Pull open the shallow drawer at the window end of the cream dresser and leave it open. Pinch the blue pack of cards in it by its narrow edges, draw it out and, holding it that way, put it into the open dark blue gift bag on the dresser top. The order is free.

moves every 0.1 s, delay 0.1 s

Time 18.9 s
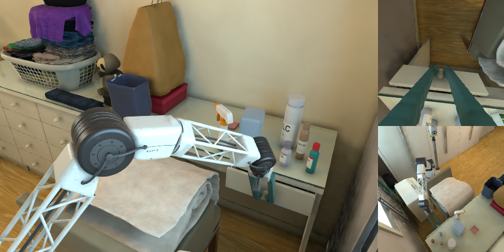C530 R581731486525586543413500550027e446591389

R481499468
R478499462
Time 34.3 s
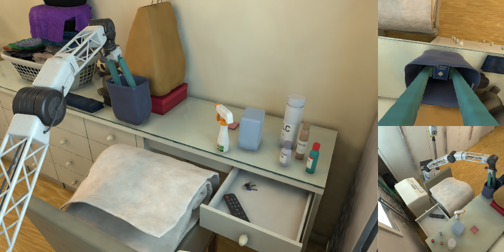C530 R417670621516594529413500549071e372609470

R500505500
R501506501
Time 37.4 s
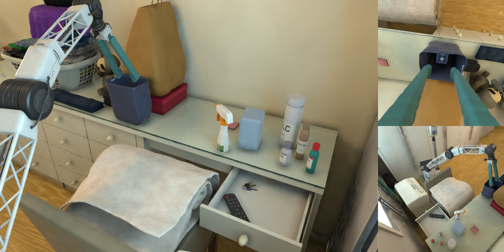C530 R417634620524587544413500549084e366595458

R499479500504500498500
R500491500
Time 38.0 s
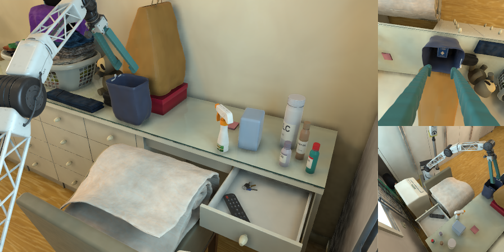C530 R417626620526584547413500549084e365593456

hold
hold
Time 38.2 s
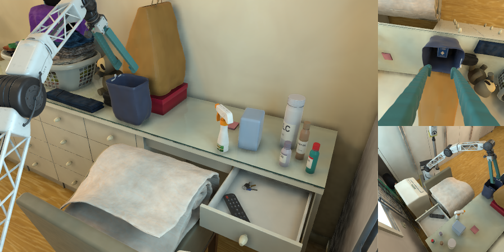C530 R417626620527584547413500549084e365592456

hold
hold
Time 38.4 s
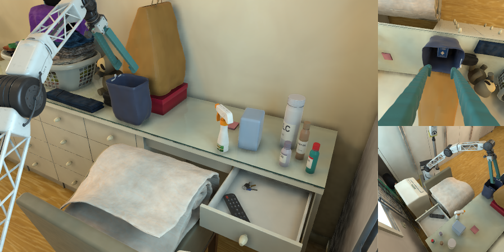C530 R417626620527584547413500549084e365592456

hold
hold
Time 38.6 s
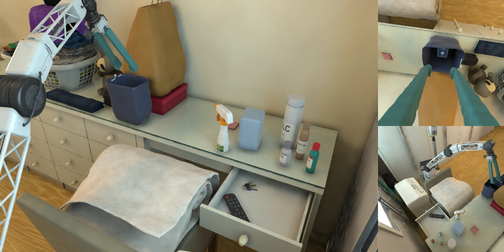C530 R417626620527584547413500549084e365592456

hold
hold
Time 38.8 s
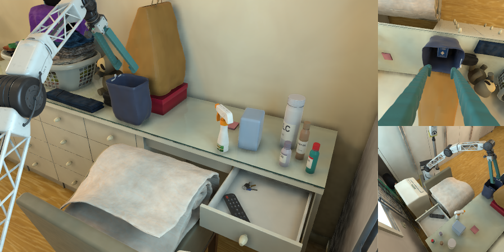C530 R417626620527584547413500549084e365592456

done
